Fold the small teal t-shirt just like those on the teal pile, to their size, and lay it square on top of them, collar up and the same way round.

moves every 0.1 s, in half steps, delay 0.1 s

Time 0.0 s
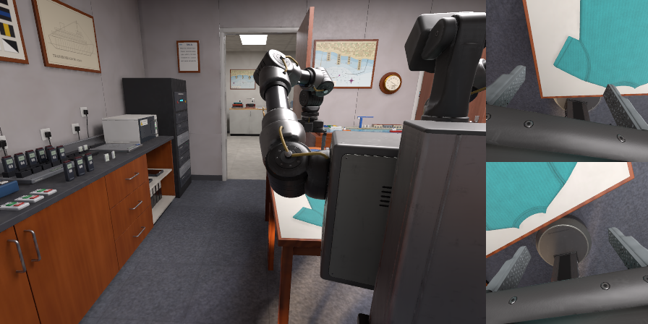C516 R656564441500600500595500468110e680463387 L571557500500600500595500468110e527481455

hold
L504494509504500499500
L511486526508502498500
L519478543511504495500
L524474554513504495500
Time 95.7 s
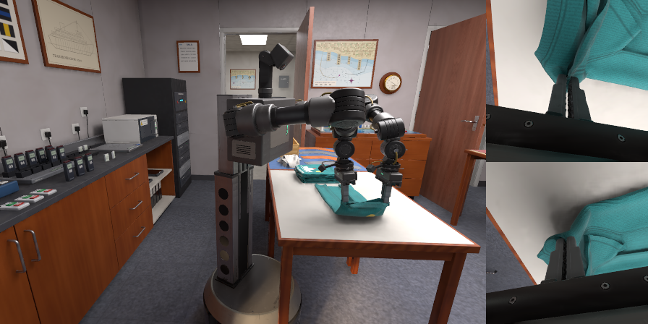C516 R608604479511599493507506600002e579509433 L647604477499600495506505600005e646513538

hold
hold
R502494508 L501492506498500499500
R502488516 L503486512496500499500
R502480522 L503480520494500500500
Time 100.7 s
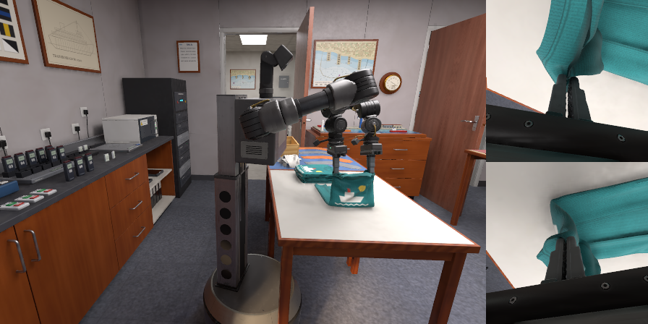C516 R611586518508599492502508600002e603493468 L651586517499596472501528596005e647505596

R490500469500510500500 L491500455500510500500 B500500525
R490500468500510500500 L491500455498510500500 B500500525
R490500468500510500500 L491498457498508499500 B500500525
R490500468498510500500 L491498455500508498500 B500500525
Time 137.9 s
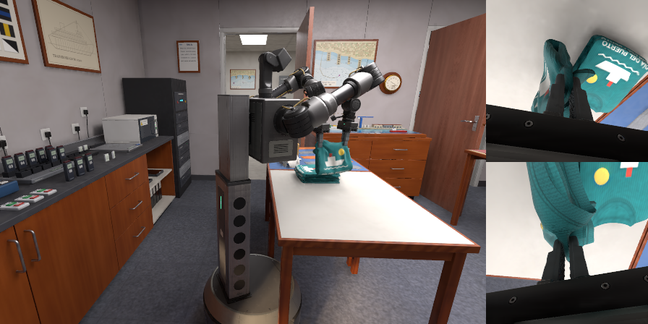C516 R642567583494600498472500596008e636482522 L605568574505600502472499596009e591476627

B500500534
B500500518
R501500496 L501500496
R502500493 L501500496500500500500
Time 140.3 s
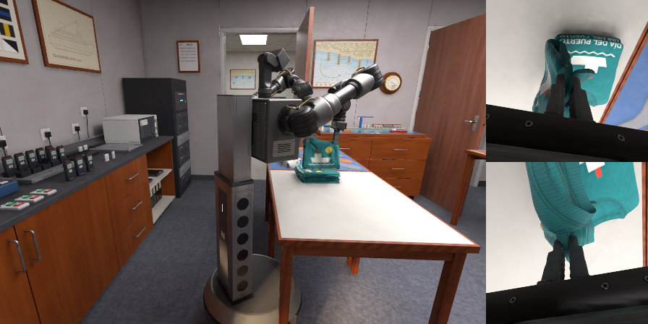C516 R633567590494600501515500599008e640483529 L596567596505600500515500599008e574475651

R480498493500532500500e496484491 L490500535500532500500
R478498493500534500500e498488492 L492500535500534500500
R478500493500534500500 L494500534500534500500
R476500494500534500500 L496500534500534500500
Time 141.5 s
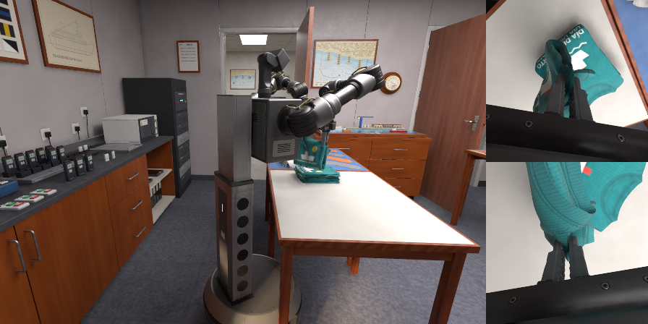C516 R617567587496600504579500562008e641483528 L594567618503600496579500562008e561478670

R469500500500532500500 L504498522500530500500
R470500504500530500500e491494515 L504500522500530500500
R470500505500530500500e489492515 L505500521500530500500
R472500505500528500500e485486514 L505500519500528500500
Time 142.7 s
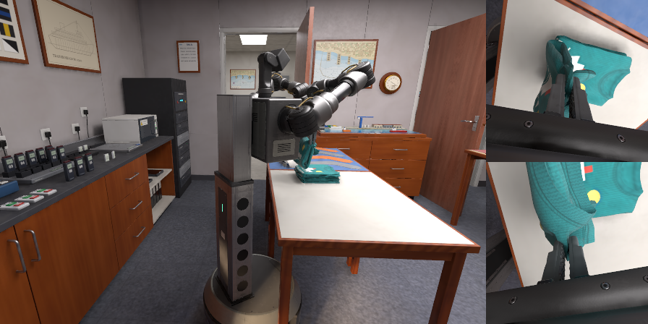C516 R601567590499600506599500511008e634479537 L597567628500600495599500511008e557480675

R488498503500510500500 L503500503500512500500
R492498502500508500500 L502498501
hold
R500500500
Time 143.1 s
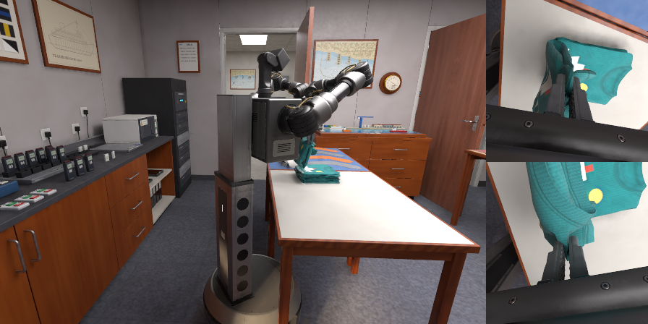C516 R599567591500600506600500504008e633479539 L598567629500600495600500504008e557480675

hold
hold
hold
hold
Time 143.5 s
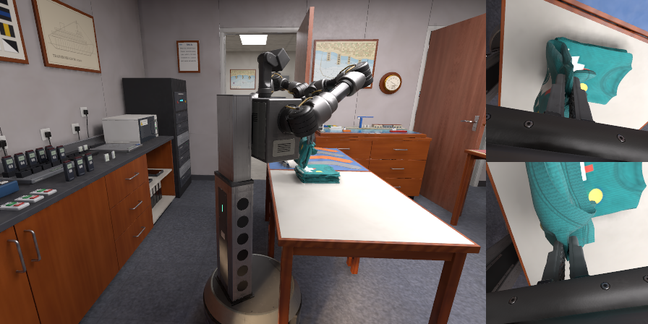C516 R599567591499600506600500504008e633479539 L598567629500600495600500505008e557480675

hold
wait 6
R504506499 L504506499
R510512498 L508512500
R514518498 L513516501498502499500
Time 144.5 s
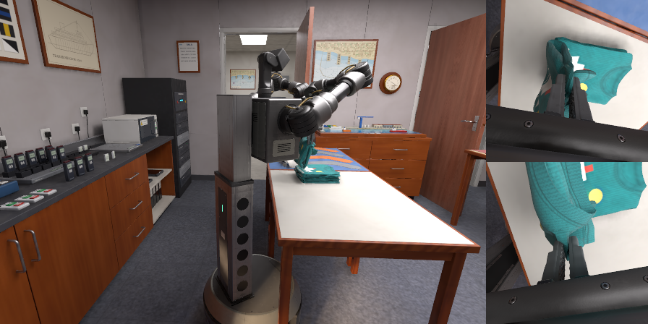C516 R599567591500600506600500504008e633479539 L598567629500600495600500505008e557480675

R516520500 L515520500
R516522500 L516522500500500500500
R519524501 L521524501
R525524500 L525526500e520512489
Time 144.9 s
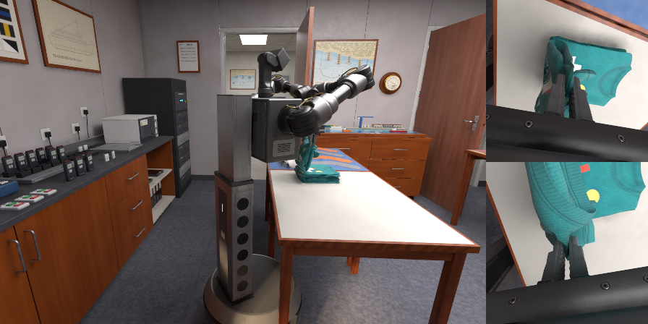C516 R602572591499600506600500504008e636483538 L601572629500600494600500504008e560483675

R529526499 L527526501
R531528500 L532526502
R532528502 L533528502
R533528502 L533530502
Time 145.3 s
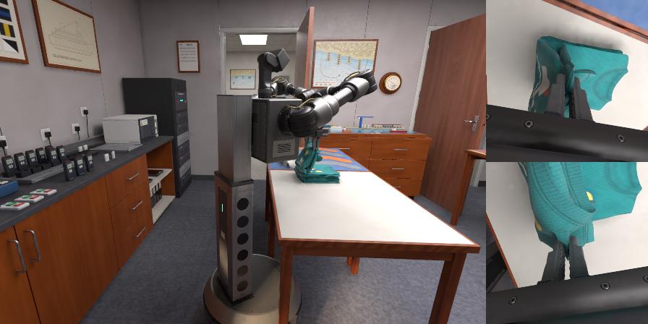C516 R608577591499600506600501504008e639488537 L607577629500600495600500505008e564487673

R533532502 L532530502
R533534500 L531534500
R531536500e510520498 L531536500
R529536501 L529538501
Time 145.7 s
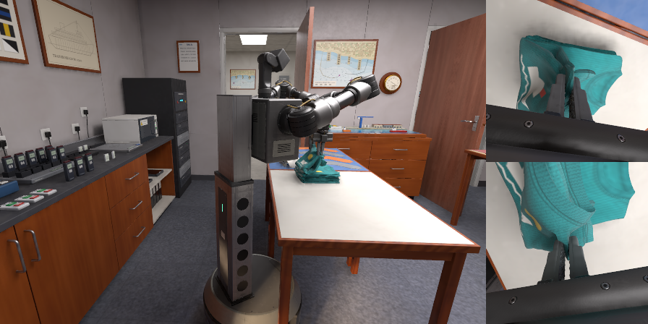C516 R615584591499600506600501504008e642493536 L614584629500600495600500504008e570492670

R527538501 L527538501
R525538502 L525538502
R523536500 L523536502
R518536499 L519536501
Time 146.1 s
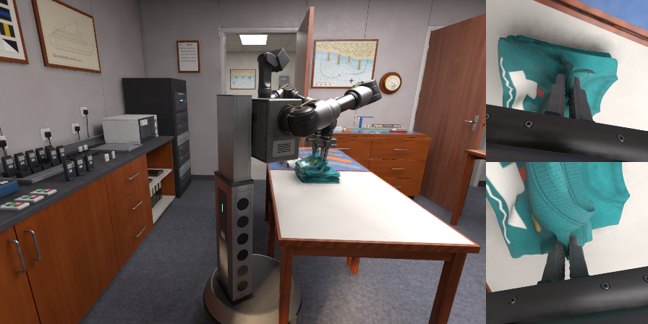C516 R621593592499600506600500504008e644498536 L620593630500600494600500504008e575498667

R516536500 L515536500
R513534501 L513532501
R511530501 L510530499
R506528500 L506528500
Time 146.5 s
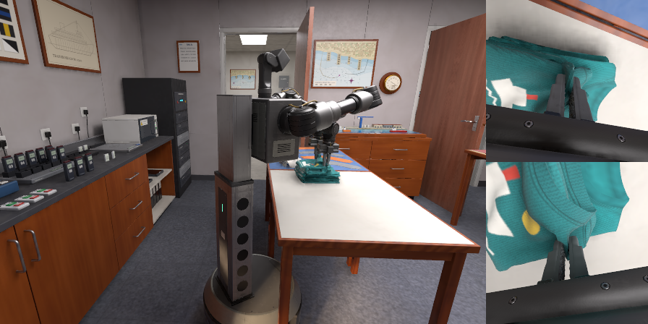C516 R625600592499600506600500504008e645504536 L624600630500600494600500504008e578504666

R504526499 L504526501
R502522500 L504522499
R502518500 L502518500
hold
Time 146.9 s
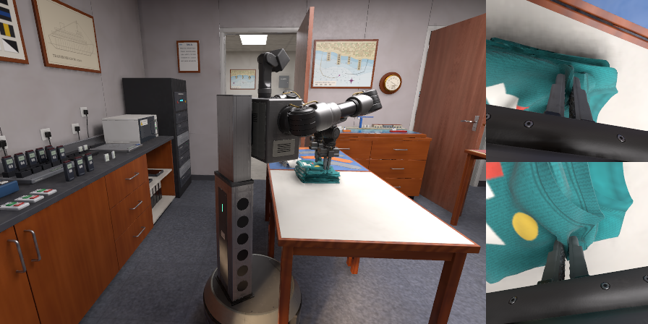C516 R626606592500600506600500504008e646509537 L625605630500600494600500504008e580508665

hold
hold
hold
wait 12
R502500500499500496500 L500498502501500496500
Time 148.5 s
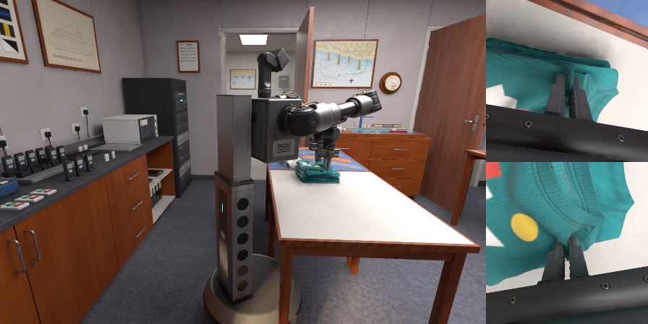C516 R626606592500600506600500504008e646509537 L625606630500600494600500504008e580508665

R502490500499500490500 L501488504502500491500
R500482500500502484500 L499480502502500485500
R498474499500502477500e476464527 L496474501502500477500
R496470499501502471500e466456538 L496470501501500471500
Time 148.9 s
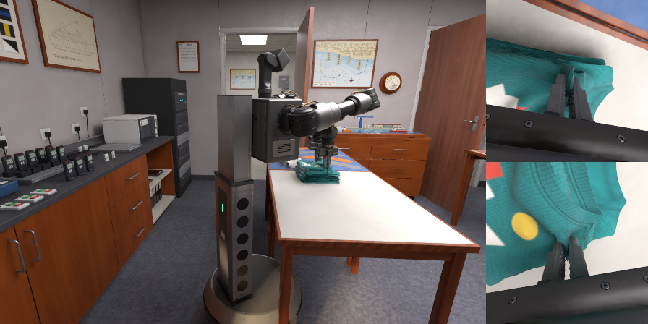C516 R626603592508599506600492504008e645507539 L625603630509600496600492505008e578506667

R494468500501502465500 L496466501500498467500
R494468501501502463500 L494468500501498465500
R494470501501502465500e439456559 L494472500501498465500
R494474500501502465500e426452564 L494476500501498465500e470494526
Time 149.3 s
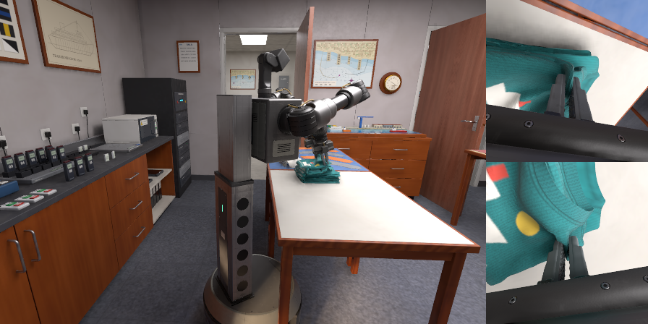C516 R625597592532594507594467503008e636498548 L624597630533594497594467505008e570503675

R493478498501502465500e422464565 L494478500502498467500
R494484500500502469500e430486559 L494482500500500469500
R498490499499502473500e441498550 L496488499501500473500
R500494500501502479500 L500496500501498481500
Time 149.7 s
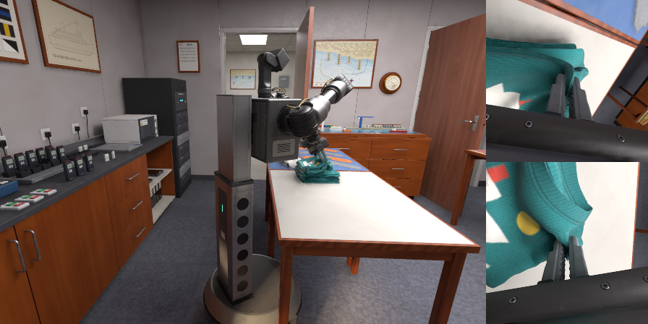C516 R624592592554584507584446501008e621491561 L623592630554584498584446506007e564503681

R500498500501502487500 L502498500501498487500
hold
R501498498500500498500
hold
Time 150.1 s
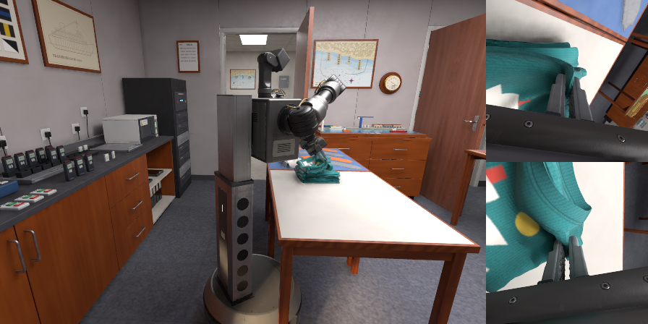C516 R624592592560579507580440500007e615491566 L623592630561580499579440507007e562505683

R500500500
hold
hold
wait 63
R494490500500500502500e495484495 L495490497500500500500
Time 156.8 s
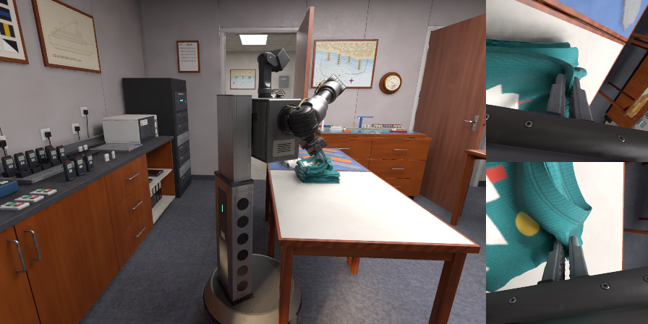C516 R624592592560579507580439500007e614491566 L623592630560580499580440507007e562505683

R487478499501500504500e492472492 L489482497500500502500
R485474498501500504500e493468489 L485476498501500504500
R483476498500500506500e497474488 L483476498500500506500
R485476498500500506500e498468484 L483476498500500506500
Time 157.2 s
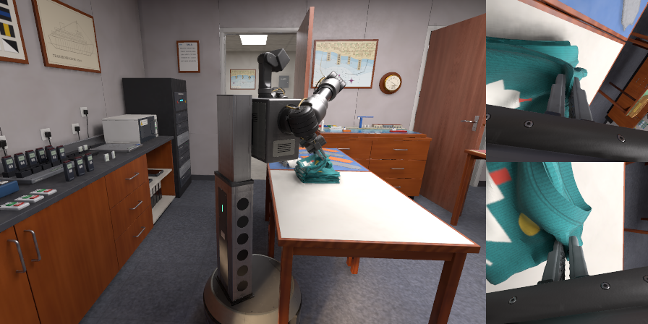C516 R622588592558581508581441500007e613487565 L621589630559581499581441506007e562502682

R485476500500500506500e494466485 L484476500500500508500
R485478500500500506500e493472487 L485478500500502508500
R485482498500500506500 L487482499
R489490499 L491490498500500502500
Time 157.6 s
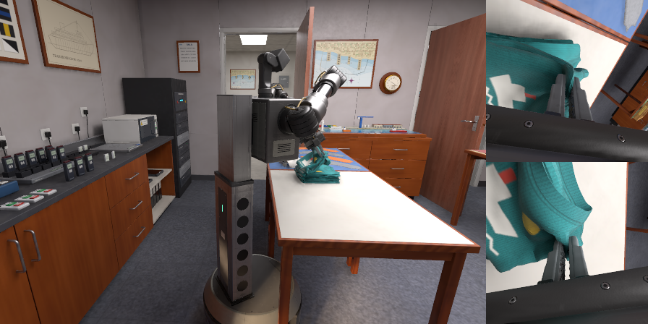C516 R618584591554584507584445500007e612481562 L617584630555584498584446506007e560495681

R498496500 L498496499
hold
hold
hold
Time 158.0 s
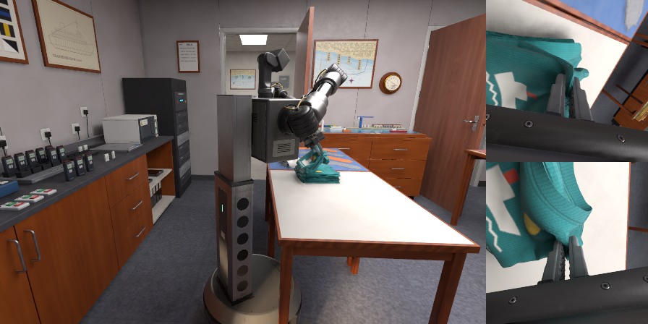C516 R617582591553585507585447501007e612479561 L616582629554584499584446506007e559494681

hold
R510496499 L509496502498500500500
R520494499501500498500 L519492501
R527494499 L527492501
R527496501 L529494501
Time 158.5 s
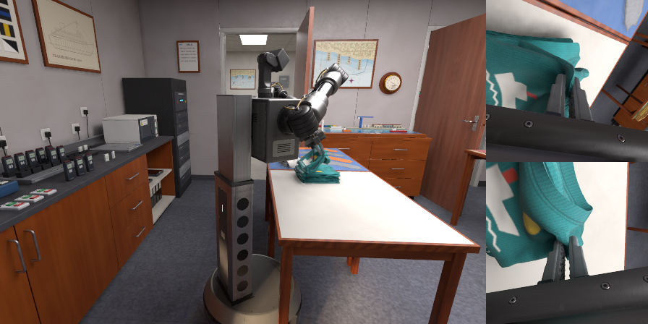C516 R619582591553584508584447500007e614479560 L618582630553584498584447507007e559494681

R531498500500500498500 L531496500501500498500
R533498502 L533498502501500496500
R535498501501500496500 L535500501499500496500
R540500502 L538500503499500496500
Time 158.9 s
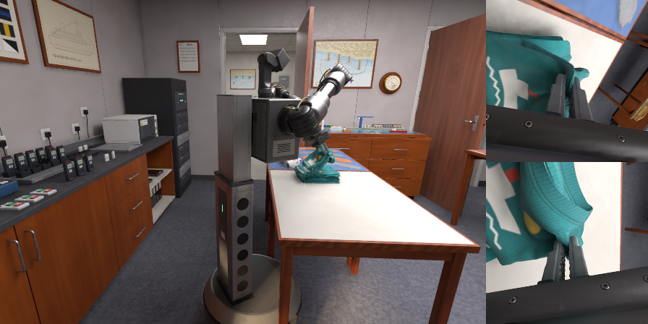C516 R626581592554584508584446501007e617479557 L625581630554584498584446506007e561495680

R540500502501500496500 L540500502501500496500
R542500502501500496500 L542500502501500496500
R544502501501500496500 L544502501501500496500
R544504501501500496500e514504490 L544504501
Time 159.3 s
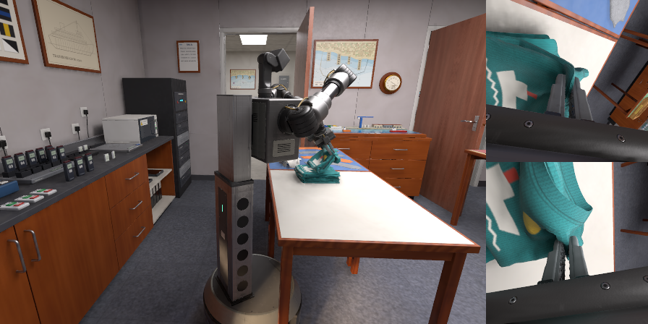C516 R634581592557582508582443500007e621481554 L633581630556583498582444506007e564497679

R544506501 L544506501499500496500
R544510501 L544510501
R539518500 L540518502
R535524501 L535524501
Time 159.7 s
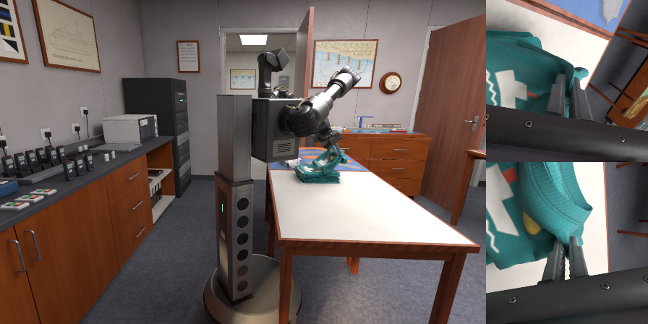C516 R644583593558581508581442500007e626483552 L643583631558582498581442507007e568501677

R529530501 L527530501e519518487
R521534501500500500500 L521534501500500502500e517518487
R515536500499500502500 L515534500
R511536501499500504500e523538494 L511538501500500502500
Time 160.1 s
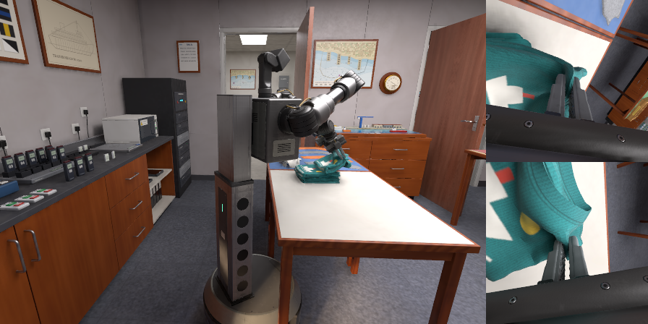C516 R650589593558581508582442500007e630488551 L649589631557582498582443506007e572505674

R510536499501500504500e530544488 L511536501501500504500
R510534499501500504500e526538489 L510534499500500506500
R506532499499500504500 L508530500
R504528499501500504500 L502528500499500504500
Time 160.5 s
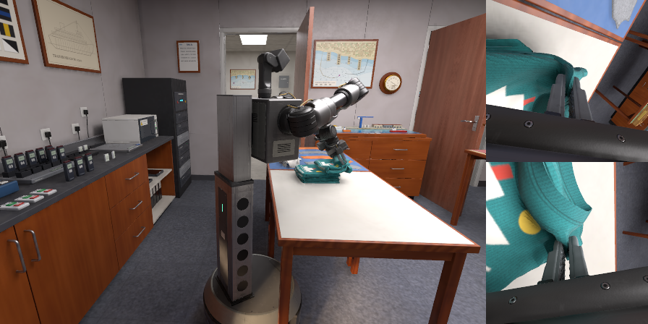C516 R653597593555583508584445500007e635497549 L652597631554584498584446506007e575510672

R500524500501500504500 L500526500
R500520500 L502520500
R500514500 L500512500
hold
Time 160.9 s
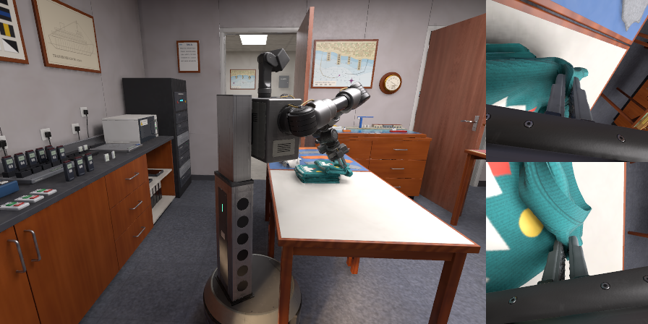C516 R653602593553585508585447500007e637501549 L652602631553585498585448507007e576514671

hold
hold
L500500500
hold
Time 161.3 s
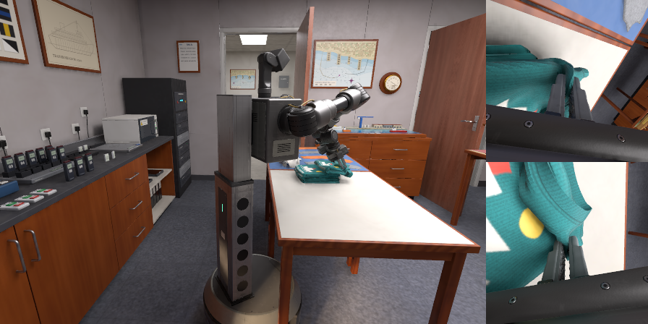C516 R653603593553585508585447500007e637502549 L652603631553585498585448507007e576514671

L500500500500500502500
hold
R502498500498500500510 L502498500500500500508
R502498501499500502508 L504500501502500500500
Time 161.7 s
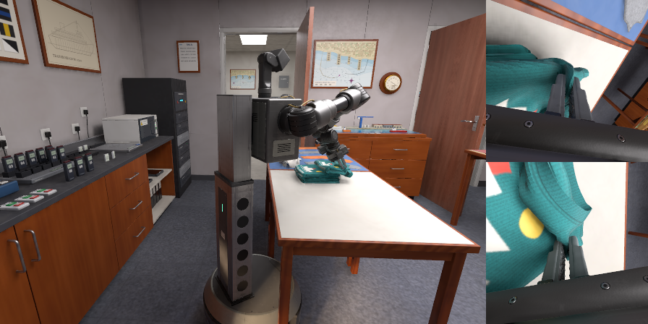C516 R653603593552585508585447500007e637502549 L652603631552585498585448507007e577514671

R504496501499500502521 L506498500502500500521
R508496500 L506496500
R508494500500500500524 L508492500500500500516
R508492500 L508492500
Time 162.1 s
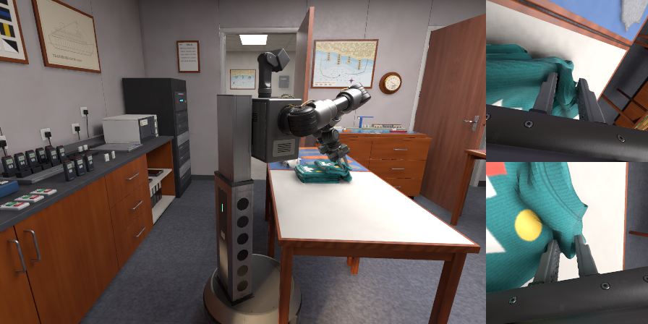C516 R655602593551586507586449501030e637501548 L654602631552585498585448506035e577514670

R504490501500500500505 L504490499
R502486500 L500488498500500502500
R496480499501500504500 L496480499499500504500
R489468499500500508500 L489468499500500508500
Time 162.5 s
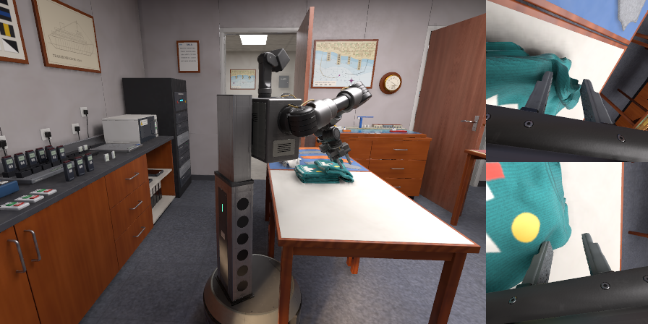C516 R655600593551586507586449501042e637500547 L654600631551586498586449506040e578513669

R483458498499498511500 L483456498501500510504
R479448499500498515500e497454474 L481446497500502515500
R475444498499500519504 L475442498499502519506
R469440500500500523500 L469440500498502523500
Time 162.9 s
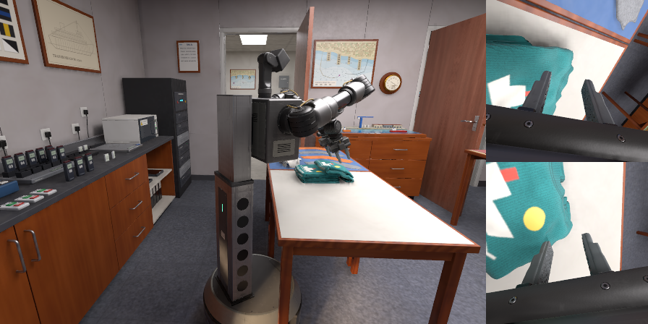C516 R652590593543590507590457502042e638493543 L651590631543590498590457506046e577505668

R464446497498498525508 L465446499498500525504
R460450496498498525500 L460452498500500525500
R458462496500498523500 L456462497500502523500
R456474499499500519500 L456472499499502519500
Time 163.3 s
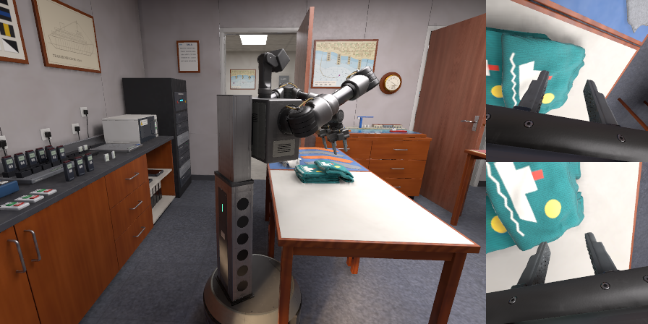C516 R644579592526596507596473503050e638485536 L643579631527596497596473505050e575495666

R467484500499500513500 L467484500499500513500
R484492502 L484494500
hold
L500500500500500502500
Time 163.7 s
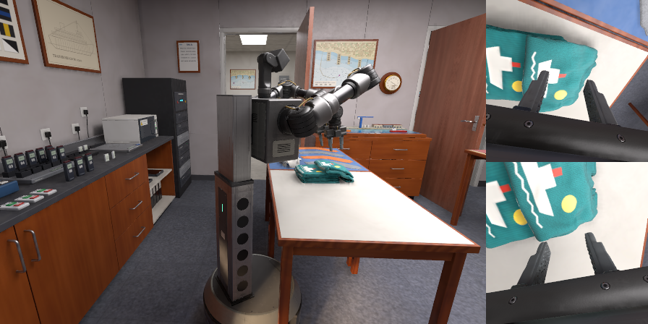C516 R638576592519598507598481503050e638483533 L637576630520598496598480505050e574491665

hold
L500500500
R496502499 L496502499
R487506499500500498500 L485504498
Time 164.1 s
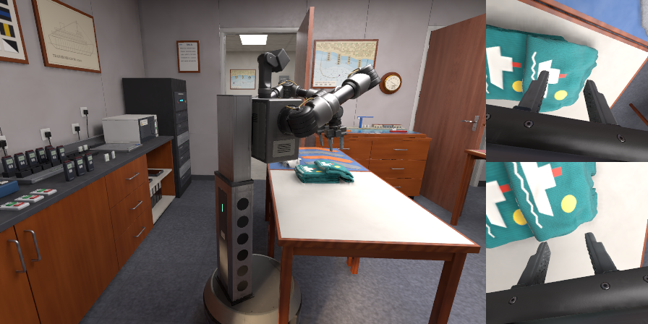C516 R638576592519598507598481503050e638483533 L637576630519598496598481505050e574491665

R479512499e491498515 L473510499500500498500
R467518498499500496500 L463518499499500496500
R460524498500500494500 L458526498499500494500
R458534498500500494500 L460532498500500494500
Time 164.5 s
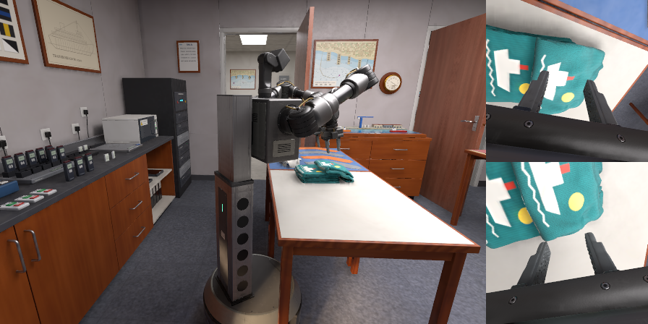C516 R633579592521597507598478503050e637483536 L631579630521598496598479505050e571492669

R467538498 L467538498501500496500e489518521
R473544499500500498500 L473544499500500498500e494520516
R479546497 L477546500500500498500
R483546498500500498500 L483546498
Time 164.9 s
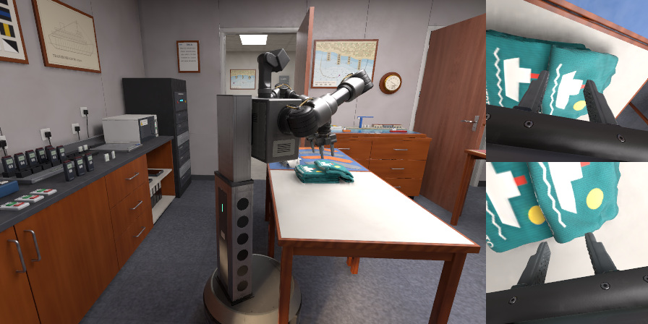C516 R626588592524597507597476503050e635487542 L624588630524597496597476505050e569496674

R490536501 L489536499
R496518501 L498518499
hold
hold
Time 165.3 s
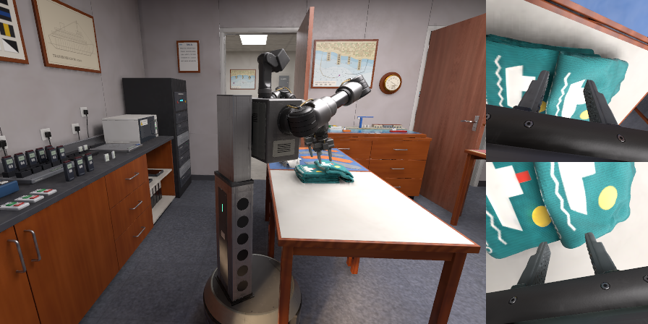C516 R624594592525597506597475503050e635493546 L622594630525597496597475505050e569501675

hold
hold
R494514500 L492512500
R487528497502500501500 L484524500500498500500
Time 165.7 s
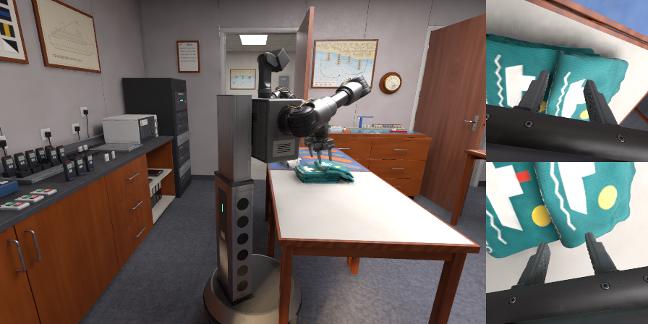C516 R624594592525597506597475503050e635493546 L622594630525597496597475505050e569501675

R485534498 L484532500
R490532501 L490532501
R494528501 L494528500
R500522500e498512509 L500522500
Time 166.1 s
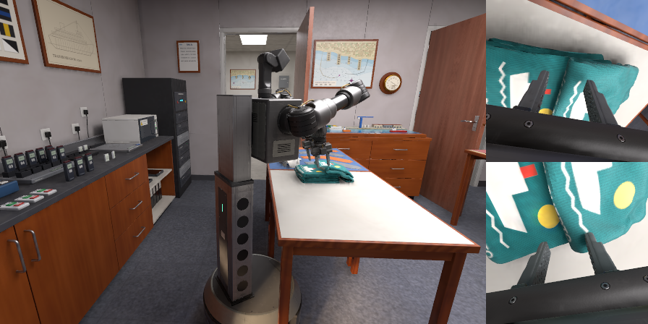C516 R621601592524597507597476503050e636498548 L619601630525597496597475506050e570505676

R504518499 L504518501
R508514500 L508514500
R512510499 L512512499
R514508498 L514508498
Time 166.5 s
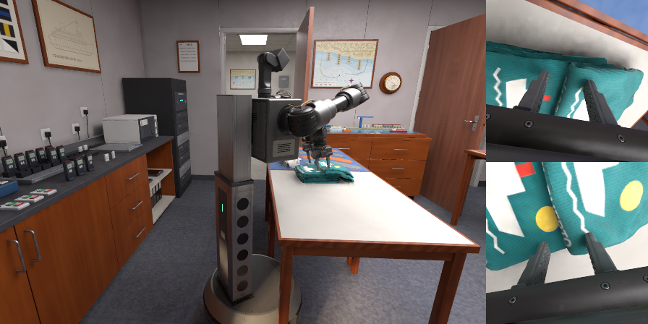C516 R623605592524597507597476503050e636501549 L621604630525597496597475506050e571508676

R515508500 L515508500
R515508500 L513508501
R513510501 L513508501
R511510501 L511508501
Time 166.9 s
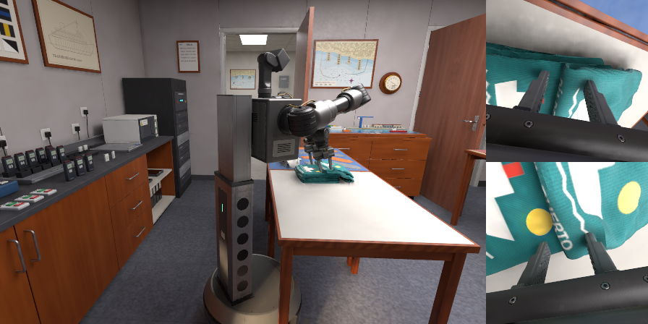C516 R626607592524597507597476503050e638502548 L624606630525597496597475506050e572510675

hold
L502502500
hold
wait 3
R504502501499502496495 L504500499499500496495
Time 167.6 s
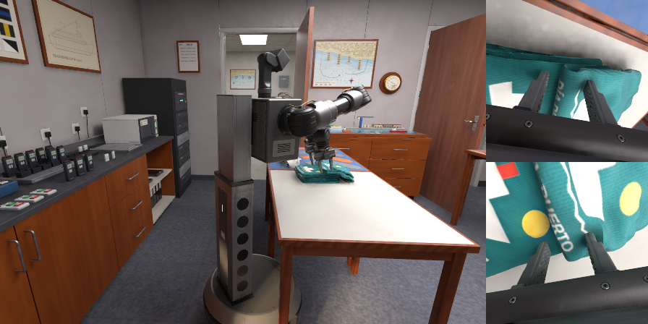C516 R627608592524597507597476503050e638503548 L625607630525597496597475506050e573511674

R506504500500502492490 L506502500500502492490
R506504500499500490500 L506502500502500491500
R508506500499500490487 L507502502502500491492
R508506500500500492500 L506502500500500494500
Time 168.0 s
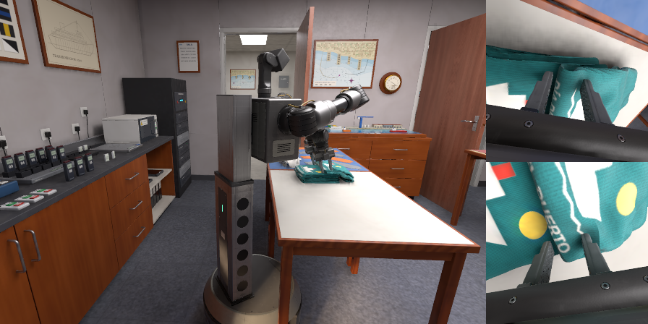C516 R628608592529595507596471502035e637503550 L626607630530595497595470506035e572512675

R508504500500500494495 L506502500499500496494
R508504500 L506502500
R509504502502500500494 L506502500500500498495
R509504502 L506502500
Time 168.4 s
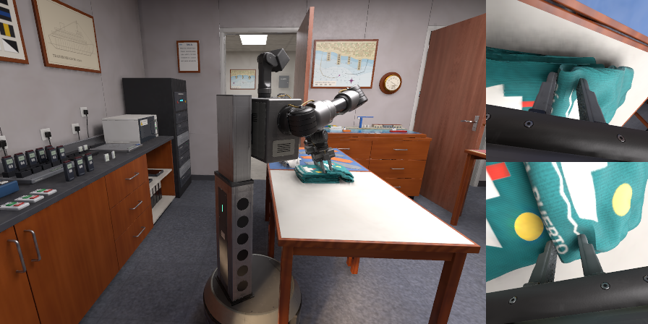C516 R629608592532594507595467502025e636504551 L627608630532595497594468506024e572513676

R506502500500502500494 L506502500500500500495
R508504500 L506502500
R506504500500500500495 L506502500500500500495
R508504500 L508500500
